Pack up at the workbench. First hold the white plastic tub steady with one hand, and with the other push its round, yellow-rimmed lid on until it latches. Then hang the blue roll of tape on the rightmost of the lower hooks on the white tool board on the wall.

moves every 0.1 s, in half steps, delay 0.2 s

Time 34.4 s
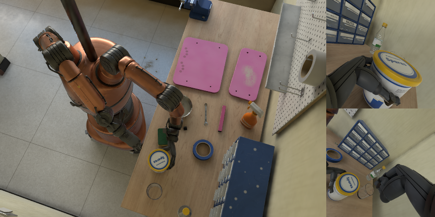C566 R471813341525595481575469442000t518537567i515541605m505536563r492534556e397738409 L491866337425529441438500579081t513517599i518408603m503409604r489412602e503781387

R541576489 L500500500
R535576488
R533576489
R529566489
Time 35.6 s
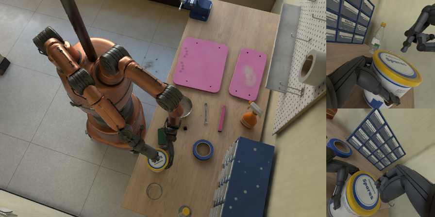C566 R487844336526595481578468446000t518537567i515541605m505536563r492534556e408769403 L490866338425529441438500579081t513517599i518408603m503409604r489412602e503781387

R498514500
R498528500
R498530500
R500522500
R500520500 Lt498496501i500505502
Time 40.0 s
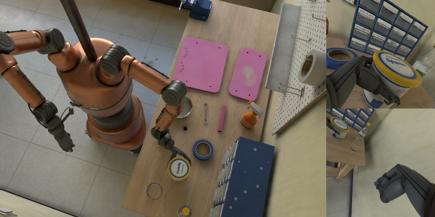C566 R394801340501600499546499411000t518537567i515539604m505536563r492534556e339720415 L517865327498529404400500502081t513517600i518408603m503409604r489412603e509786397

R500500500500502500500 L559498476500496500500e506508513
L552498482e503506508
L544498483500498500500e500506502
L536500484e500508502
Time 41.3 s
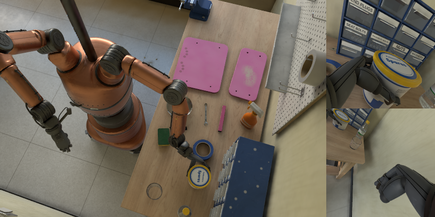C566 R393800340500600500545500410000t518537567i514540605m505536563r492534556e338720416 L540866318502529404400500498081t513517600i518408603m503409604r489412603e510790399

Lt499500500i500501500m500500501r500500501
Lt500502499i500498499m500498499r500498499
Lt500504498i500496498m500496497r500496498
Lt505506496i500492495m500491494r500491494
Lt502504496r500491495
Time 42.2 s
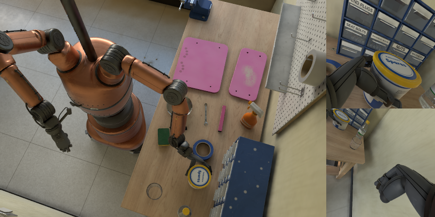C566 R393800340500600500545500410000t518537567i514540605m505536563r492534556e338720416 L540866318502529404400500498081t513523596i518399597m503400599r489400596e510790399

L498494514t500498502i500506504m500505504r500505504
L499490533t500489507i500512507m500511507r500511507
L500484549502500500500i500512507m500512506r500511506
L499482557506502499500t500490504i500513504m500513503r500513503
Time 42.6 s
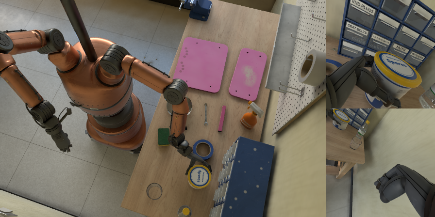C566 R393801340500600500545500410000t518537567i514540605m505536563r492534556e338720416 L540865320502529404400500498081t513521598i518402599m503402601r489402597e510789400

L499482557515506495500t500486503i500512502m500512501r500512501
L498484551525510494500i500511501m500512500r500513500
L499488543529512493500t500493501i500511500m500512500r500512500e505444517
L499492535531512493500t500499500i500505500m500505500r500505500
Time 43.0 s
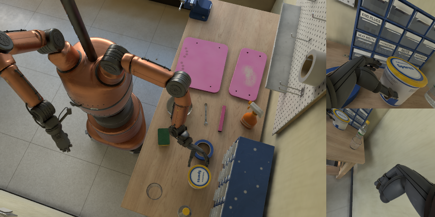C566 R393800340500600500545500410000t518537567i514540605m505536563r492534556e338720416 L540861333499539408400503502070t513503605i518421605m503420605r489420602e514777405

L500494528531512493500t500496500i500504500m500505500r500504500
L500494524531512493500i500502500m500502500
L500496522533512493500t500496500
L497498521533512493500t500496500
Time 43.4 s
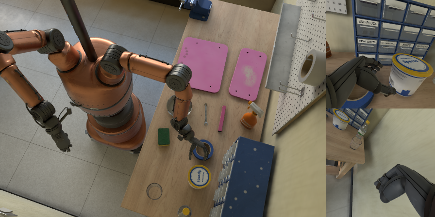C566 R393800340500600500545500410000t518537567i514540605m505536563r492534556e338720416 L540861340494560420401507512058t513498605i518427605m503428605r489427602e513766406

L497498521533512493500t500496500e461454449
L498498523531512493500t500499500i500501500m500501500e446454430
L499494518531510491500t500491500i500506500m500504500e448460440
L499496520533510491500t500497500i500502500m500501500e456468454
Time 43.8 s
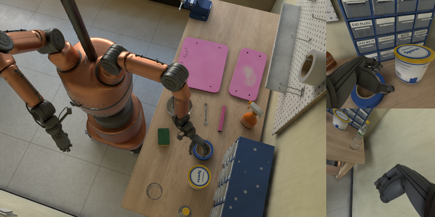C566 R393800340500600500545500410000t518537567i514540605m505536563r492534556e338720416 L539861345492576435403508522054t513495605i518428605m503428605r489428602e508759401

L500496522533512493500t500489499i500505500m500503500e459472462
L500496524531512493500t499503500i500497500m500498500e462476468
L500498522531510493500e463482470
L497498521533512493500i500496500e463484470
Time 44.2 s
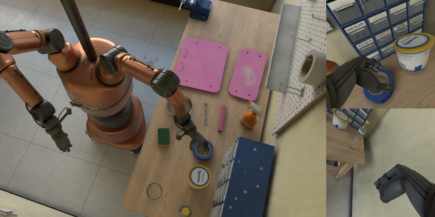C566 R393800340500600500545500410000t518537567i514540605m505536563r492534556e338720416 L540860350493589456405508531043t513487605i518433605m503431605r489428602e498751390

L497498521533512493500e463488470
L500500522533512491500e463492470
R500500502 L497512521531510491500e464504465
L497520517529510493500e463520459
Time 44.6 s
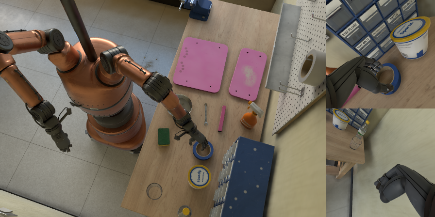C566 R393800340500600500545500410000t518537567i514540605m505536563r492534556e338720416 L540860356496598479409505541052t512493605i518429605m503428605r489428602e490748384

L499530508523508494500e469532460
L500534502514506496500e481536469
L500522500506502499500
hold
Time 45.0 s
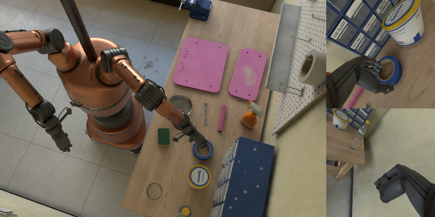C566 R393801340500600500545500410000t518537567i514540605m505536563r492534556e338720416 L539865359500600498412501547052t512493605i518429605m503428605r489428602e483751376

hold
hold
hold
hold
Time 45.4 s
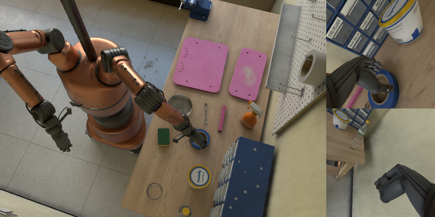C566 R393800340500600500545500410000t518537567i514540605m505536563r492534556e338719416 L540867359500600500412500548052t512493605i518429605m503428605r489428602e482754374

hold
L494498515e493502495
L489498532e489502492
L484498549e484504488
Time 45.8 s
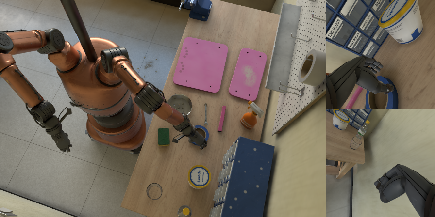C566 R393801340500600500545500410000t518537567i514540605m505536563r492534556e338720416 L539867360500600500412500548052t512493605i518429605m503428605r489428602e482754374

L482498562e484508486
L482496553e484510486
L488496538
L493500519
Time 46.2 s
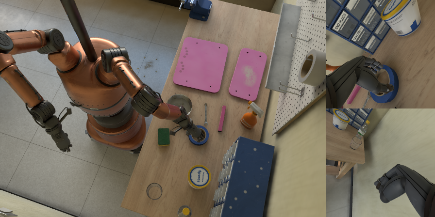C566 R393800340500600500545500410000t518537567i514540605m505536563r492534556e338720416 L536866371500600500412500548052t512493605i518429605m503428605r489428602e479755372

L499500508
hold
hold
hold
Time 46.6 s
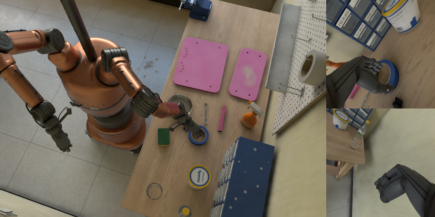C566 R393801340500600500545500410000t518537567i514540605m505536563r492534556e338720416 L535866374500600500412500548052t512493605i518429605m503428605r489428602e478756371

L498500511
L496500523
L495500529
L496498523
L496498515
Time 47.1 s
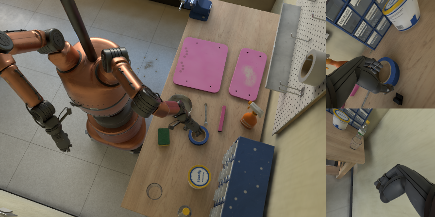C566 R393801340500600500545500410000t518537567i514540605m505536563r492534556e338720416 L534866377500600500412500548052t512493605i518429605m503428605r489428602e478756371

hold
hold
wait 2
L500516500t500496500i500505500m500505500r500505500
L500530498
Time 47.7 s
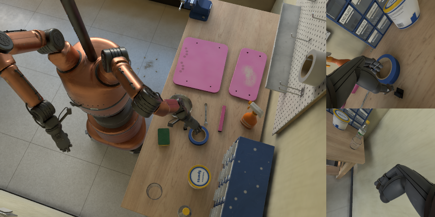C566 R393801340500600500545500410000t518537567i514540605m505536563r492534556e338720416 L534866380500600500412500548052t512493605i518429605m503428605r489428602e479756372

L500536500i500505500m500505500r500505500
L500534500t500497500i500505500m500505500r500505500
L498530500t500497500i500505500m500505500r500505500e506528497
L498526500t500496500i500505500m500505500r500505500
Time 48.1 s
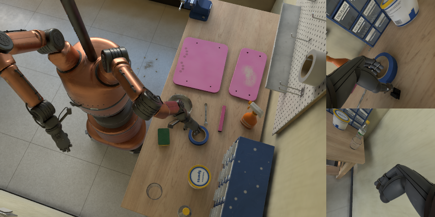C566 R393801340500600500545500410000t518537567i514540605m505536563r492534556e338720416 L534871380500600500412500548044t512490605i518433605m503433605r490433602e479762370

L500514502t500495500i500506500m500505500r500505500
L500504500t500495500i500506500m500505500r500505500
Lt500495500i500506500m500505500r500505500
Lt500494500i500506500m500505500r500505500
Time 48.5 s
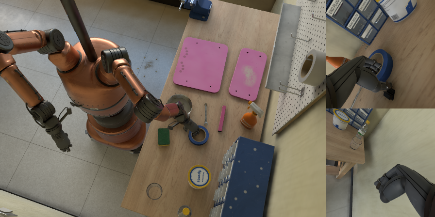C566 R393800340500600500545500410000t518537567i514540605m505536563r492534556e338720416 L534877380500600500412500548034t512486605i518440605m503439605r490439602e480767369

Lt500494500i500506500m500505500r500505500
Lt500494500i500506500m500505500r500505500
Lt500494500i500506500m500505500r500505500
Lm500505500r500505500
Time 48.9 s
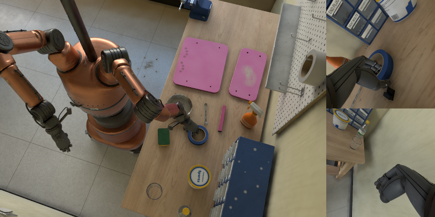C566 R393800340500600500545500410000t518537567i514540605m505536563r492534556e338720416 L534877380500600500412500548020t512479605i518447606m503445605r490445602e480767369

Lt500499499i500501499m500505500r500500499
Lm500506500r500499500
Lm500506500
Lt500493499i500504499m500501499
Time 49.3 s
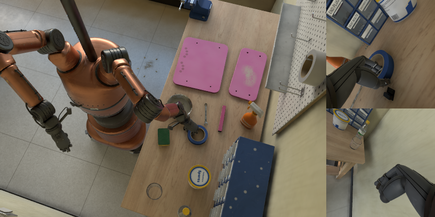C566 R393801340500600500545500410000t518537567i514540605m505536563r492534556e338720416 L534877380500600500412500548014t512478605i518450606m503451606r489448602e480767369

L500496500t501482495i499509497m500503497r500502499
L500482500t503473491i499513495m501505496r500504499
L500462500t503472489i499515494m501508496
L500446500502500502500t503474490
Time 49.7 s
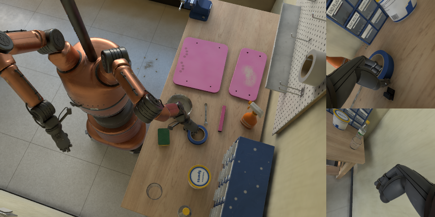C566 R393801340500600500545500410000t518537567i514540605m505536563r492534556e338720416 L534876380500600500412500548012t513476605i517451605m503453605r489448602e480766370

L502434500505500507500t502475490r501504499
L502430498509500517500i499516493e516402550
L504432499512500524500t501475490
L504452499509500519500
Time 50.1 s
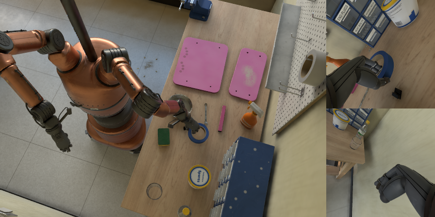C566 R393801340500600500545500410000t518537567i514540605m505536563r492534556e338720416 L533866379497600502412497548011t514475604i518450606m504453605r489448602e479756372

L504472499506500511500
L502482498505500507500
L500484498503500508500
L500486500503500508500
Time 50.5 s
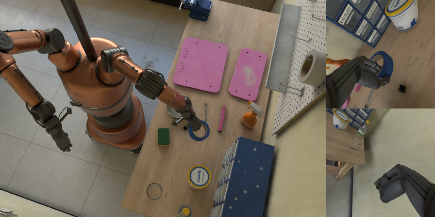C566 R393801340500600500545500410000t518537567i514540605m505536563r492534556e338719416 L534856380483598509413481546010t514475604i516450605m504453605r490449602e485738386

L502486502503500508500
L493498505504500512500e538484559
L490498504504500514500e550486581
L506478499503500506500e545482594
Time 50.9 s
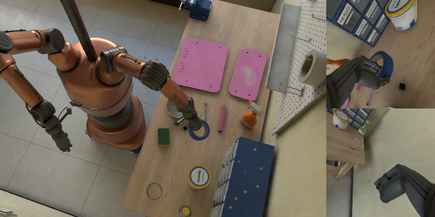C566 R393800340500600500545500410000t518537567i514540605m505536563r492534556e338719416 L533853380478597511415476546010t514475604i516450605m504453605r490449602e488735392

L519456495501500496500e535478594
L518450497e521478580
L516450497500500500500t500475490i500517493r500504499e507482558
L514454498501500504500e501484542
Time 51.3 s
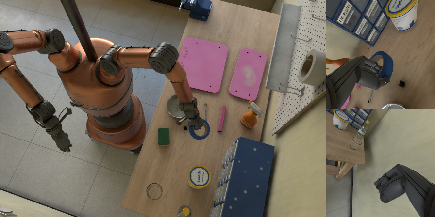C566 R393800340500600500545500410000t518537567i514540605m505536563r492534556e338720416 L534849380474596514415471545010t514475604i516450605m504453605r490449602e497731410

L516450499497500496500e488478528
L527442502493500481500
L527444502490500475500
L520458501491500481500
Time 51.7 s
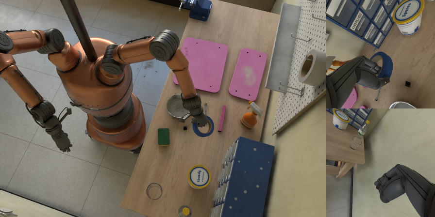C566 R393801340500600500545500410000t518537567i514540605m505536563r492534556e338720416 L538839380475596514415471544010t513475604i514450605m504453605r490450602e497727420

L514474502494500487500t499475490i503518492
L512480502494498489500
L511480502494498489500
L511478504494500487500t499475490i500516493r500504498
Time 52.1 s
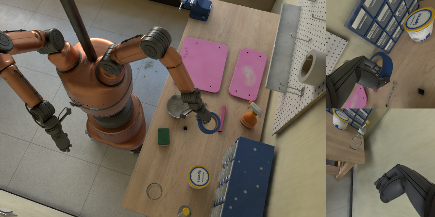C566 R393801340500600500545500410000t518537567i514540605m505536563r492534556e338720416 L544829380490599508412488546010t513475605i516450605m504453605r490450602e489720417

L521464505491498479500
L531450503487498472500
L535440503485498468500
L535438503484498466500e480482515
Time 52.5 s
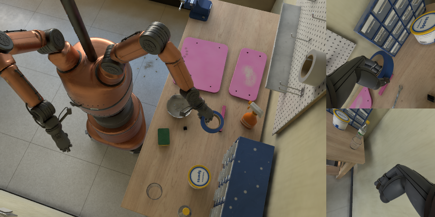C566 R393801340500600500545500410000t518537567i514540605m505536563r492534556e338720416 L547825380500600503411499545010t513475605i517451605m504453605r489449602e489718422

L535440503484498466500e480484503
L535442503484500466500e482488499
L535442504484498466500e485492496
L533442505484498466500e489494496
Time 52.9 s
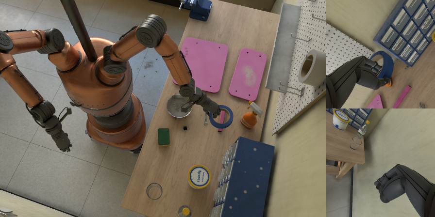C566 R393800340500600500545500410000t518537567i514540605m505536563r492534556e338720416 L556810381528596491414529542010t513475605i517451605m504453605r489449602e484714427

L533442507484498466500
L534444509484498466500
L534446511484498466500
L532448513486498466500
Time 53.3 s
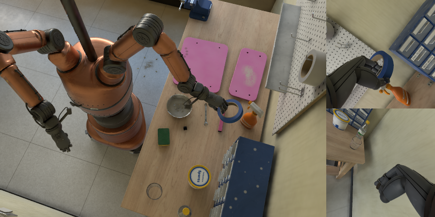C566 R393800340500600500545500410000t518537567i514540605m505536563r492534556e338720416 L563799381548586482423551538010t513475605i517451605m504453605r489449602e483713426

L529446516486496466500
L529446518484496466500
L527448518484498466500
L528448520484498466500
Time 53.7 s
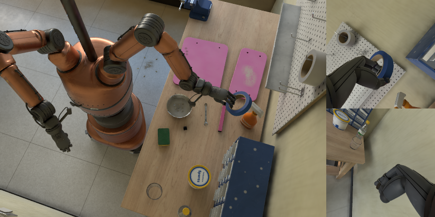C566 R393801340500600500545500410000t518537567i514540605m505536563r492534556e338720416 L571787383568569474438573530010t513475605i517451605m504453605r489449602e484714427

L526450524486496466500
L526450524486496466500
L524450524484496466500
L525450526484496466500
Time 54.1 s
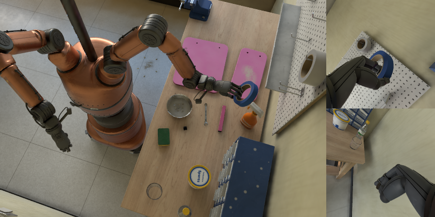C566 R393801340500600500545500410000t518537567i514540605m505536563r492534556e338720416 L578774388585543469461590518010t513475605i517451605m504453605r489449602e489717428

L525450526486496466500
L524450524486496466500
L522454523487498470500
L519464519488498476500
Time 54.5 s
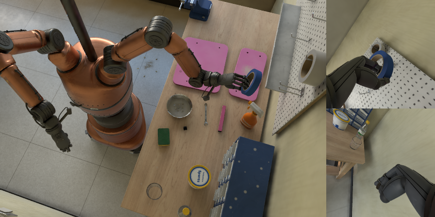C566 R393801340500600500545500410000t518537567i514540605m505536563r492534556e338720416 L584762393593517468485599507010t513475605i517451605m504453605r489449602e495722430

L512476512491498483500
L503490506
hold
hold
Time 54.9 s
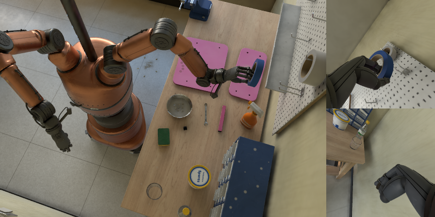C566 R393800340500600500545500410000t518537567i514540605m505536563r492534556e338720416 L587755396595500468500600500010t513475605i517451605m504453605r489450602e498725430

hold
Lt498475490r500503499
hold
hold
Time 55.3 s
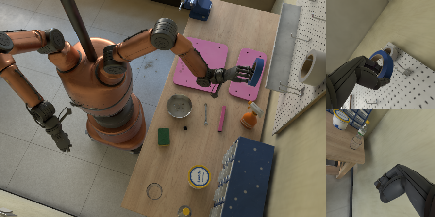C566 R393801340500600500545500410000t518537567i514540605m505536563r492534556e338720416 L587755396595500468500600500010t513475605i517451605m504453605r489450602e498725430

L510500488
L524502476
L536504462
L544504457
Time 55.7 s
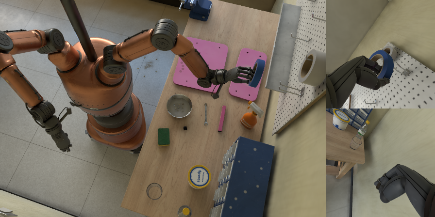C566 R393800340500600500545500410000t518537567i514540605m505536563r492534556e338720416 L590755394595500468500600500011t512475605i517451605m504453605r489449602e499727430

L544504458
L543502465
L542500473
L544500481
